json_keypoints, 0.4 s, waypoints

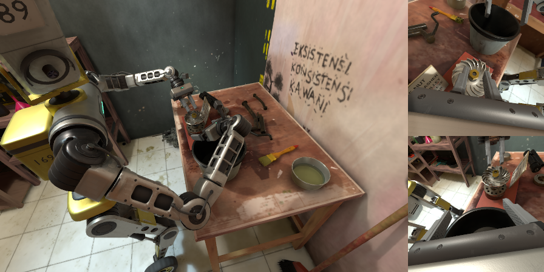R 427 -51 967, -26 79 -55, 95 31 0, 110. L 453 155 943, 12 -78 -62, -98 -18 4, 31. Base. Camera 212 -584 1474, 26 68 -69, 89 -44 -9
{"right": {"points": [458.0, -146.5, 1032.3, 365.1, -71.2, 966.6, 488.7, -31.0, 966.4]}, "left": {"points": [439.1, 248.3, 1016.9, 428.1, 150.5, 943.7, 478.1, 159.4, 941.9]}, "base": [0.0, 0.0, 0.000]}

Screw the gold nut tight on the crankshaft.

{"right": {"points": [458.4, -145.5, 1032.1, 365.2, -70.7, 966.3, 488.6, -29.9, 966.1]}, "left": {"points": [448.0, 235.7, 1046.0, 431.1, 144.8, 965.4, 472.6, 167.7, 946.9]}, "base": [0.0, -0.1, 0.000]}
